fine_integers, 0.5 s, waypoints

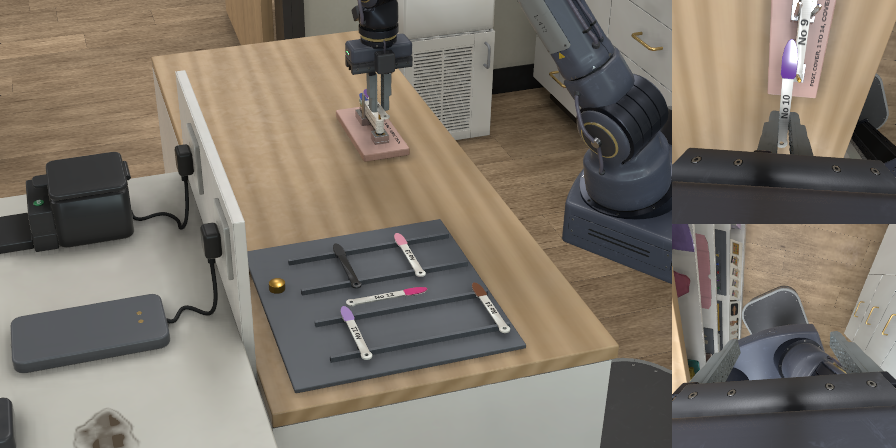R 252 -170 281, 0 0 -100, -31 -95 0, 110. L 508 260 118, -1 0 -100, -54 -84 0, 11. Base. Camera -666 1672 1000, 57 -63 -53, -75 -66 -2
25166,-16951,28087,-31009,4866,49,11000,50818,25977,11761,-30128,8883,101,1121,0,0,0

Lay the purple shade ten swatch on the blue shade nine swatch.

25160,-17005,28077,-31014,4866,53,11000,56680,20468,10706,-30125,8897,35,821,-1,-4,-3
